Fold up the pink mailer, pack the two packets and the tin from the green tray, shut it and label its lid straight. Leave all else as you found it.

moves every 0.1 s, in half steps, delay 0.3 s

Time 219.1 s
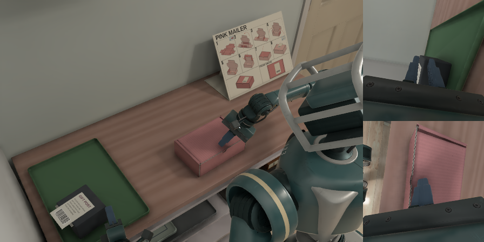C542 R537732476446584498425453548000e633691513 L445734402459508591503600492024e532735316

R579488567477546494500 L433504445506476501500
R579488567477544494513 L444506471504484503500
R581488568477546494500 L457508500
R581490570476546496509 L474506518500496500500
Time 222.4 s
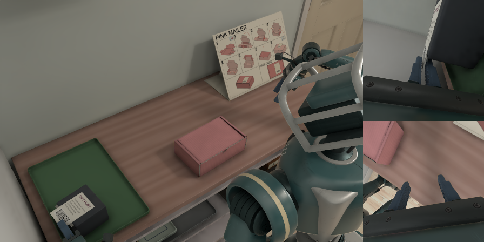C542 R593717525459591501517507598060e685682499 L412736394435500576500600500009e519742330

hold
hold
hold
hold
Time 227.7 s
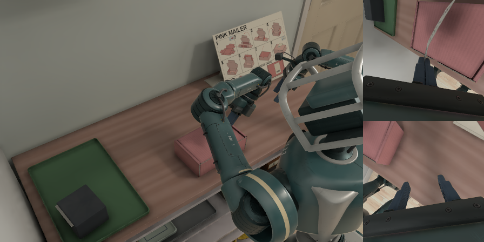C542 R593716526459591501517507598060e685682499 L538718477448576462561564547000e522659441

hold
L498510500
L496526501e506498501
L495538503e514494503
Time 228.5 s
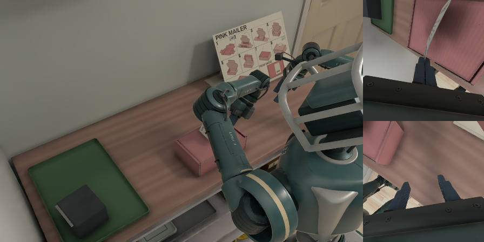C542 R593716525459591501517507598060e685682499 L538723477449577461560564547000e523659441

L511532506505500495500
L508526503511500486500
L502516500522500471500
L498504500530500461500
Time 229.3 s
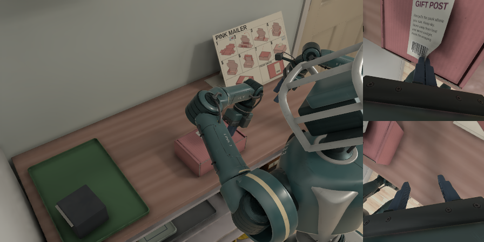C542 R593717526458591501517507598060e685682499 L541735479466591475571542556000e515660438

L498498500528500460500
L498498500522500471500
L498500500508500487500
hold
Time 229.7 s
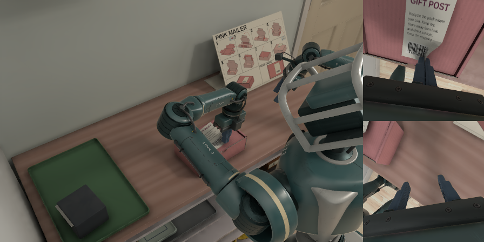C542 R593717525458591501517507598060e685682499 L540735479495600497579506562000e496662426

L502500500500500500500
L500500500
hold
hold
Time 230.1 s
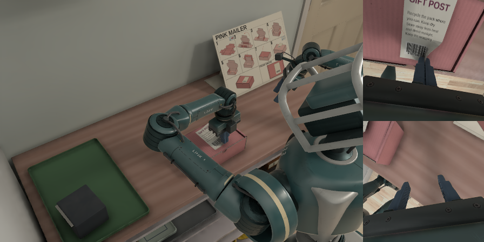C542 R593717526458591501517507598060e685682499 L540735479508599507578489561000e489664420

L504500503
L506500503500502500500
L506500503
hold
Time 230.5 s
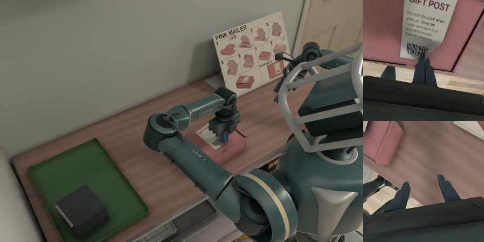C542 R593717525459591501517507598060e685682499 L540735479508599507578489561000e488664420

hold
hold
L500508500
L500516500
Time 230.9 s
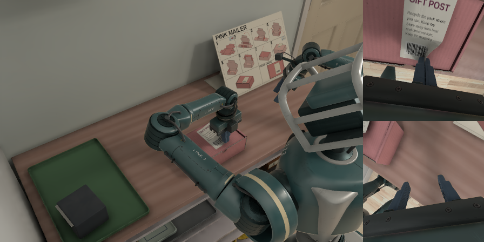C542 R593717525459591501517507598060e685682499 L541735480508599507579489561000e489664421

L500518500
L500516500
L500512500
hold
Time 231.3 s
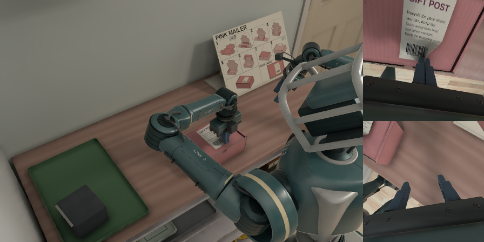C542 R593717525459591501517507598060e685682499 L541737480508599507579489561000e489665421

hold
hold
L498514500
L498518500
hold
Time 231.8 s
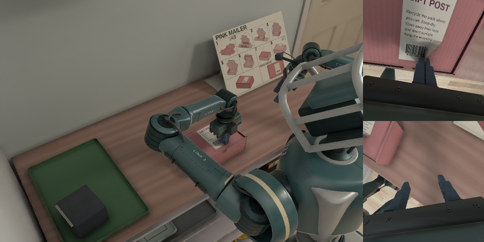C542 R593717525458591501517507598060e685682499 L541738480508599508579489560000e489665421

hold
hold
hold
L504514501498500500510
L508512503498500500520
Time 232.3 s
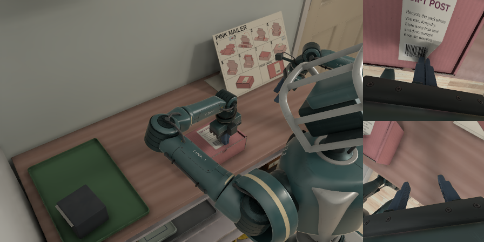C542 R593716525458591501517507598060e685682499 L541738480508599508579489560000e489666421

L507512505
L506512503498500500516
L506512503498500500500
L504512501496500501512
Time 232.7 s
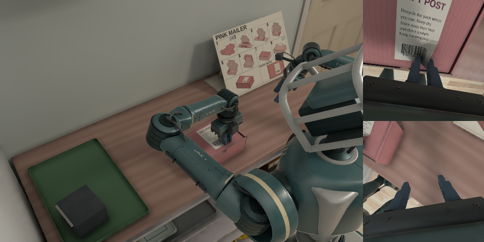C542 R594717526458591501517507598060e685682499 L543738481508599508579489560019e490666422

L506510503
L504510501
hold
L502510500
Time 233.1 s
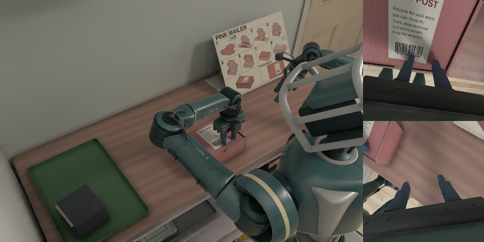C542 R594717525458591501517507598060e685682499 L545738483507599507579490560040e492666424

hold
L502510500
L502508500
L500496502
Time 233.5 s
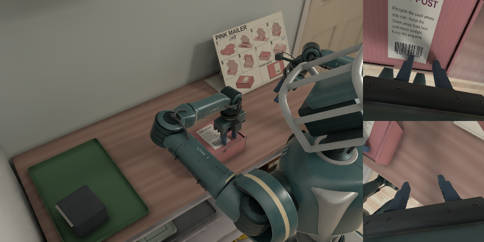C542 R593716525459591501517507598060e685682499 L545738483507600507579491560040e493666425

L495486507500500498495
L472486521500500502500
L447494533497500506489
L433500543495498507500
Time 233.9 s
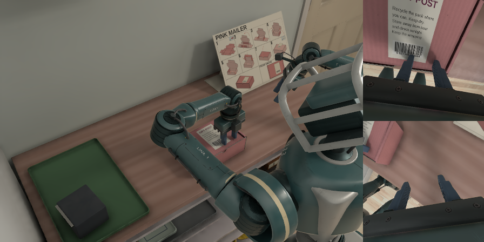C542 R593717526459591501517507598060e685682499 L545737483507600506579490560040e493666425

L431502546493498507500
L440504540495500507500
L454508528497500506500
L475516516499500504500
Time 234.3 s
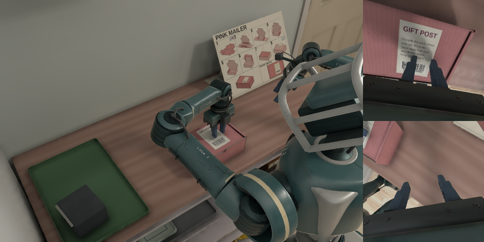C542 R593716525459591501517507598060e685682499 L533736490503600503579495561028e493666425

L493522507
L500516502
hold
L500504500
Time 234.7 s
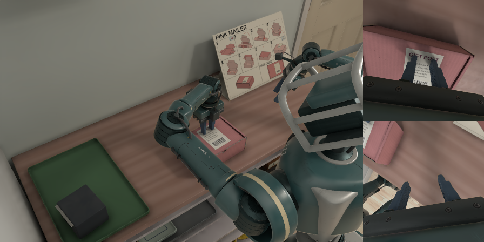C542 R593716525459591501517507598060e685682499 L525738495500600500579500561029e495669428

L502494498
L510490488
L519490475
L519500473500500500500
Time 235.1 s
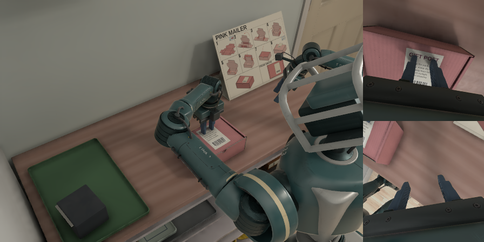C542 R593717525459591501517507598060e685682499 L525738495499600500579500561028e495669428

L514510480
L508518489
L503520496
L500516498
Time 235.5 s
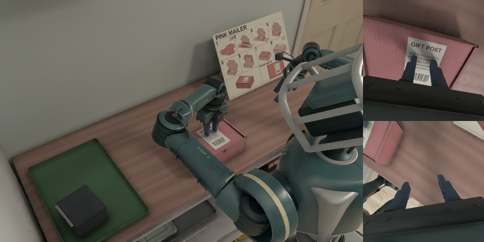C542 R593716525459591501517507598060e685682499 L528737491500600501579500561028e494667426

hold
L500506498
L503496494
L511492484
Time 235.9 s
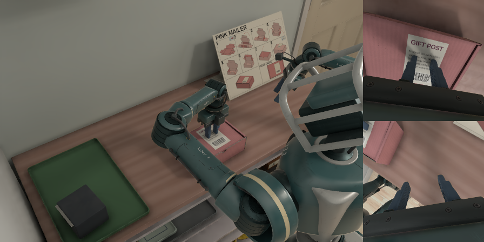C542 R593716525458591501517507598060e685682499 L529738490499600501579500561029e493667426

L519490475e495486493
L519498475e495488493
L514508480e497494495
L506518489
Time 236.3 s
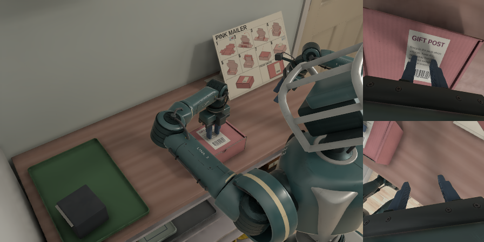C542 R593717525459591501517507598060e685682499 L530737488500600501579500561028e493667425

L502520498
L500516500
hold
L500506500
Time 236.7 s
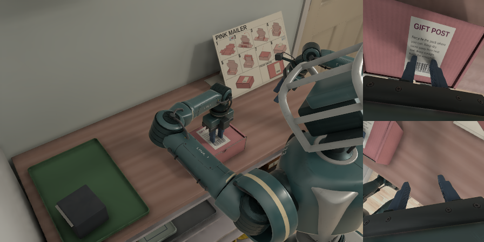C542 R593716525459591501517507598060e685682499 L533738485500600501579500561029e492665424

L503496496
L511492486
L519492473
L519498473
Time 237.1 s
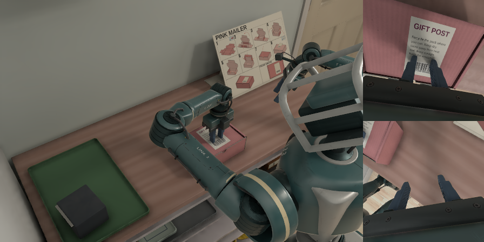C542 R593717525459591501517507598060e685682499 L533738485499600501579500561029e492665424

L514508480
L508516491
L503520496
L502516498
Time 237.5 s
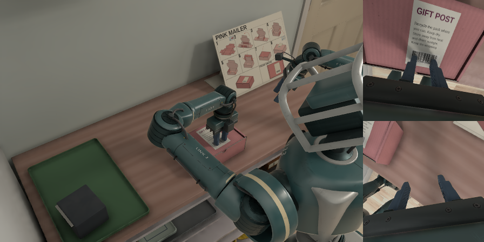C542 R593716525459591501517507598060e685682499 L536737480500600501579500561028e491664423

hold
hold
hold
L502498498
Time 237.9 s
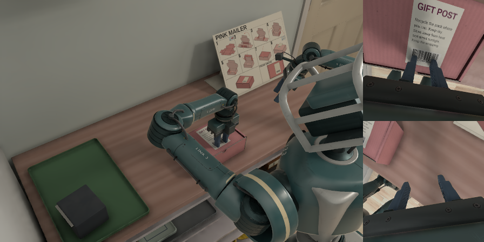C542 R593716525458591501517507598060e685682499 L537738479499600502579500561029e491664423

L500476498498500498508
L490444490
L476422477500500500520
L462422465
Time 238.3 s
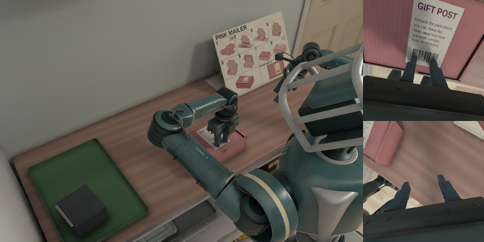C542 R593717526459591501517507598060e685682499 L537738479500600501579500561029e491664423

L453428457498500500524
L450430452
L451434454500500500514
L460448464
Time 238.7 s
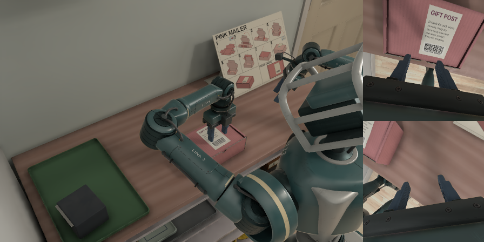C542 R593716526458591501517507598060e685682499 L531722473500600501579499562058e487657416

L472464475
L486482487
L497494495
hold
